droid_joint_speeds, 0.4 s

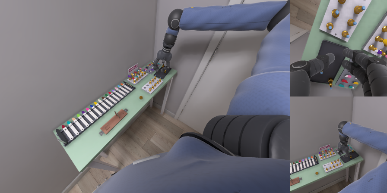R joints 121 65 -121 115 -73 2 89, 713 -448 89, 21 3 -98, 63 76 16, 17, tips 0 -21 176, 15 19 178, -15 19 178. Torso joints 600. Base. Camera 125 -40 571, 58 -27 -77, -42 -91 0

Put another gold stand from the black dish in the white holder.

[0.01, 0.06, -0.07, -0.35, -0.02, 0.02, -0.42, 0.89, 0.000, 0.000, 0.000, 0.000, 0.000, 0.000, 0.000, 0.000, 0.000, -0.001, 0.000, 0.000, 0.000]
